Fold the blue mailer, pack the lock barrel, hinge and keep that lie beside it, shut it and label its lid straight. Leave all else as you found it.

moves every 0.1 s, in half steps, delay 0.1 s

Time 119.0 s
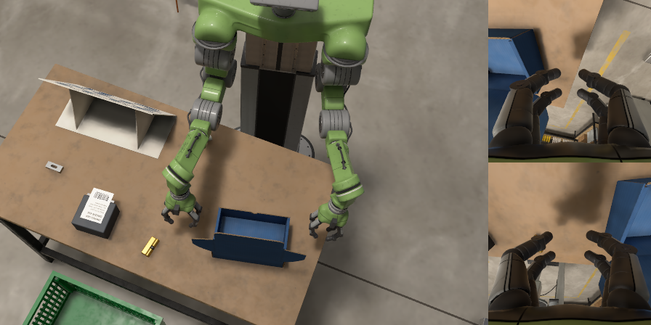C565 R448939403497598482597499476050t518467647i518534647m482533647r482467647e469906481 L568936393482596478597513481026t518521646i518479646m482480646r482521646e578907477

R402506441506536501500
R407514444509534498500
R431546457516524493500
R459572473521514488500
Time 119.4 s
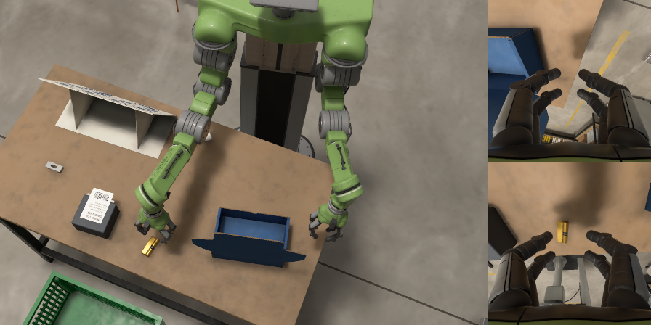C565 R428942391495599490589500454051t518467647i518534647m482533646r482467647e458898465 L568936392483596478597513481026t518521646i518479646m482480646r482521646e578907477

R484558491516506491500 L502500502502500500500
R498522498
hold
hold
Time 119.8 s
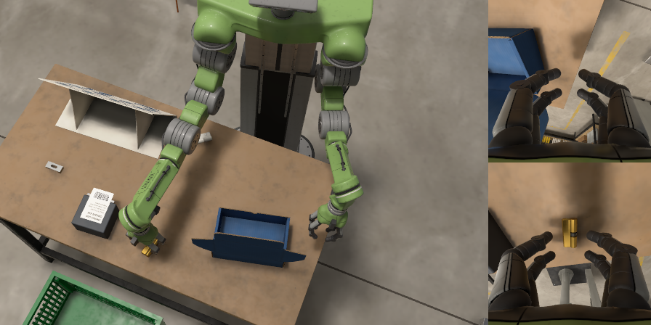C565 R424952389500600500587500451051t518467647i518534647m482533646r482467647e455896460 L568937392483596479597514482026t518521646i518479646m482480646r482521646e578907477

hold
hold
hold
R502498500
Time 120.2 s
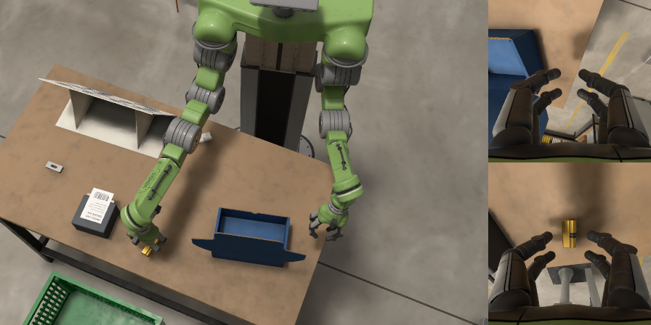C565 R425951389500600500587500451051t518467647i518534647m482533646r482467647e455896460 L568937393482596479597514482026t518521646i518479646m482480646r482521646e578907477

hold
hold
R502498502
hold
